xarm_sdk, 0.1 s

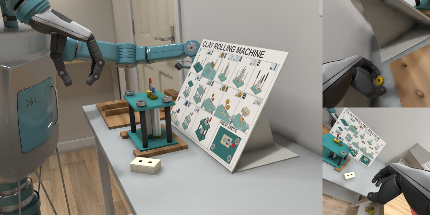R 445 -299 262, 0 0 -100, 97 25 0, 28, tips 15 25 124, 24 68 125, 6 68 125. L 679 326 15, 0 0 -100, -75 66 -1, 36, tips 15 -21 125, 24 -72 125, 7 -72 125. Base. Camera 730 -923 393, -19 94 -29, 98 17 -8
right.set_servo_cartesian([444.8, -298.9, 261.9, -179.9, 0.0, 104.7])
right.set_gripper_position(246)
right.move_thumb(15.0, 25.1, 124.4)
right.move_index(23.7, 68.0, 125.3)
right.move_middle(6.1, 67.9, 125.1)
left.set_servo_cartesian([679.1, 326.5, 14.9, -179.7, 0.1, -131.4])
left.set_gripper_position(317)
left.move_thumb(14.9, -21.2, 124.5)
left.move_index(23.7, -71.9, 125.4)
left.move_middle(6.6, -72.2, 125.3)
base.move(0.0, 0.0, 0.0)

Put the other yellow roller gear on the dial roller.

right.set_servo_cartesian([444.9, -299.0, 261.8, -179.8, 0.0, 104.7])
right.move_thumb(14.7, 25.4, 124.4)
right.move_index(23.7, 68.1, 125.2)
right.move_middle(6.1, 68.0, 125.1)
left.set_servo_cartesian([678.8, 326.4, 13.9, -179.7, 0.1, -131.4])
left.set_gripper_position(274)
left.move_thumb(14.8, -25.3, 124.5)
left.move_index(23.7, -68.9, 125.3)
left.move_middle(6.6, -69.2, 125.3)
